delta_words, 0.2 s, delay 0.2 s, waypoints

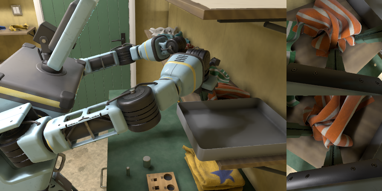R 247 445 818, 31 89 34, 74 0 -67, 2. L 242 443 912, 47 79 -40, -64 0 -77, 2. Base. Camera 1600, 0 47 88, 100 0 0

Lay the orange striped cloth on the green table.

R left 1 up 4 near 2 tipaway 0 open 2 L left 2 up 4 tipaway 0 close 2 B499500500
